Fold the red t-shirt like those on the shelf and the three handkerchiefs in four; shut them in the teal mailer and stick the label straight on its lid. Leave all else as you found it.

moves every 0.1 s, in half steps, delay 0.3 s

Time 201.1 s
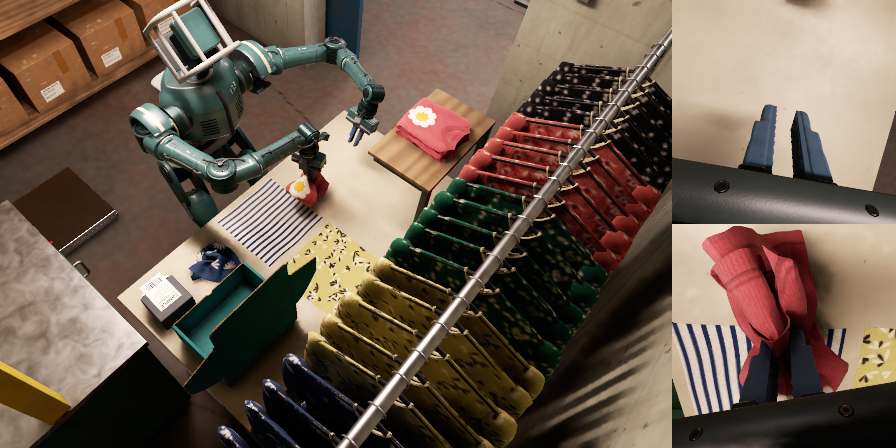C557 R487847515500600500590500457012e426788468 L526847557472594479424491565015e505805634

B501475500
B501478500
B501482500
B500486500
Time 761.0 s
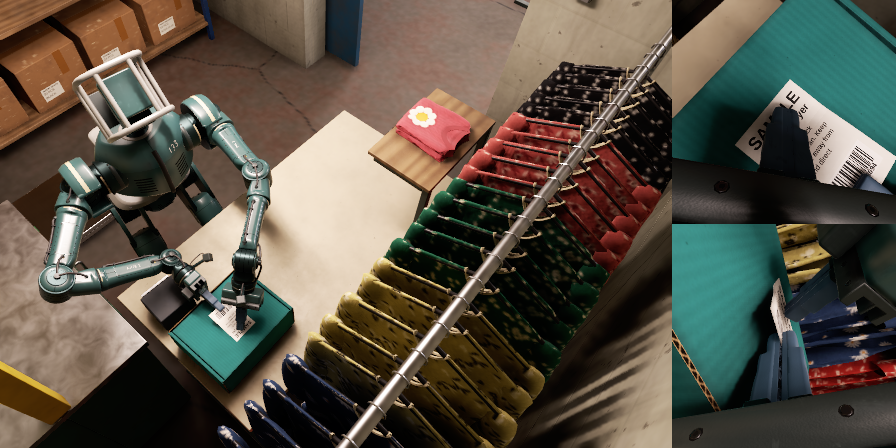C557 R431845390576521439516402487000e327805391 L445845377489581442402500519000e452802484

hold
L500508500
hold
hold
hold
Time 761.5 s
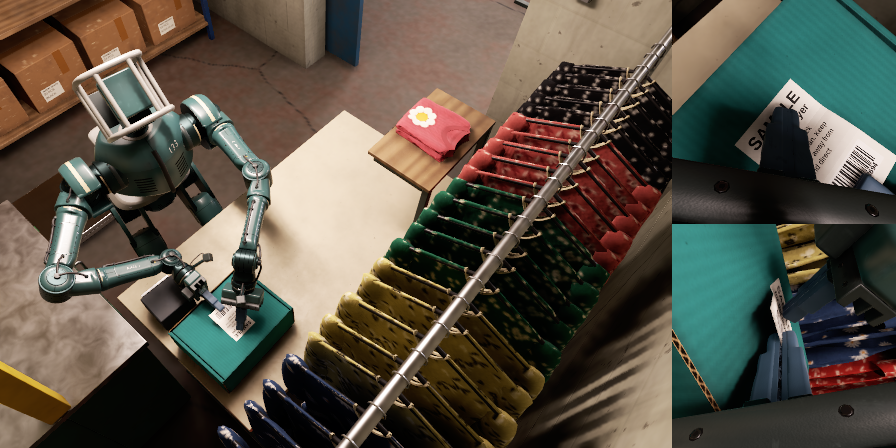C557 R431845390576521439516402487000e327805391 L445845377489581442402500519000e452802484

hold
R500498500500500500513
hold
R500496500
hold
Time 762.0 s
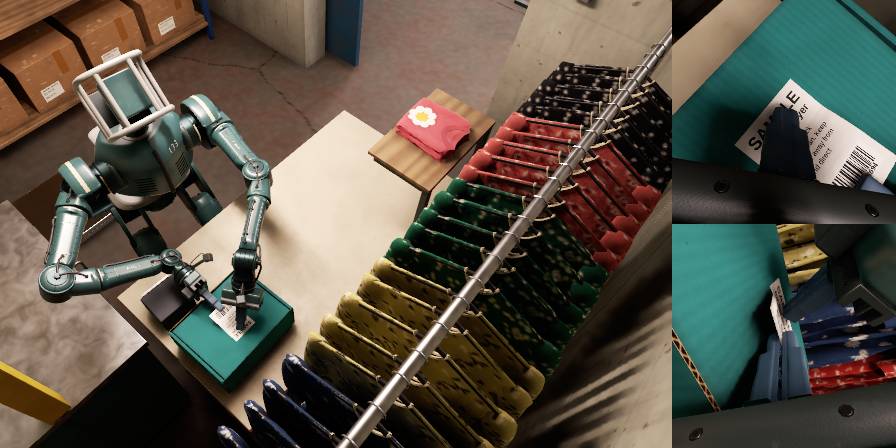C557 R431845390576521439516402487005e327805391 L445845377489581442402500518000e452802484

hold
hold
L501508499
hold
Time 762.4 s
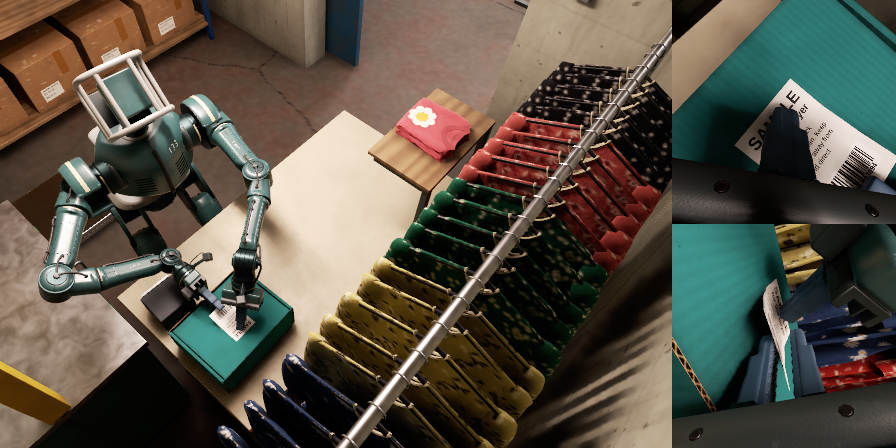C557 R431844390576521439516402487013e327805391 L445845377489581442402500519000e452802484

hold
hold
hold
R501502499
R503502497
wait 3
R484496512
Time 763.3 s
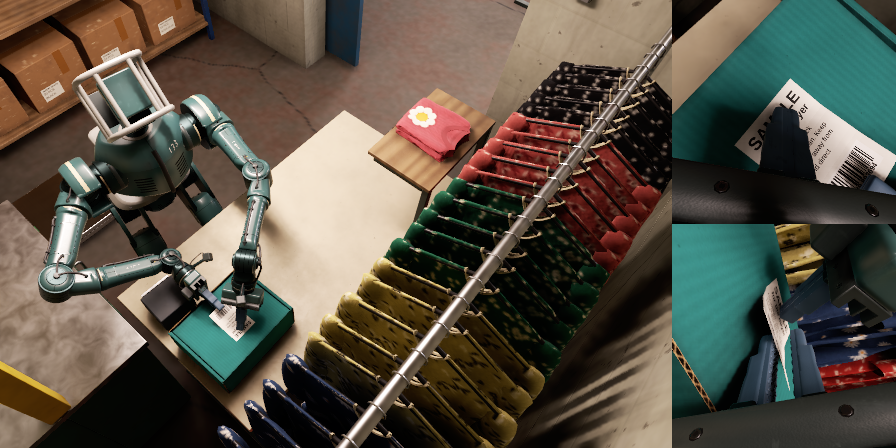C557 R431844390576521439516402487013e327805391 L445845377489581442402500519000e452802484

R468492523
R463486526
R463482523501500501517
R467476518503502503500
